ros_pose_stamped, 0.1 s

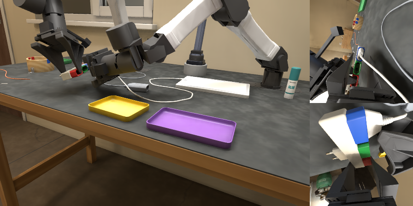R 465 -259 65, 31 40 -86, -29 90 32, 46. L 383 -239 70, -7 -96 -26, -12 27 -96, 41. Camera 926 203 206, -86 -36 -36, -40 92 4
right_pose: {position: {x: 0.4646, y: -0.2588, z: 0.0651}, orientation: {x: -0.114, y: 0.958, z: 0.188, w: 0.185}}
right_gripper: {position: 0.0457}
left_pose: {position: {x: 0.3828, y: -0.2395, z: 0.0704}, orientation: {x: 0.025, y: -0.794, z: 0.604, w: 0.066}}
left_gripper: {position: 0.0412}

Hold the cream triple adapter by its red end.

right_pose: {position: {x: 0.4646, y: -0.2589, z: 0.0651}, orientation: {x: -0.114, y: 0.958, z: 0.189, w: 0.185}}
right_gripper: {position: 0.0357}
left_pose: {position: {x: 0.3902, y: -0.2180, z: 0.0786}, orientation: {x: 0.026, y: -0.793, z: 0.605, w: 0.066}}
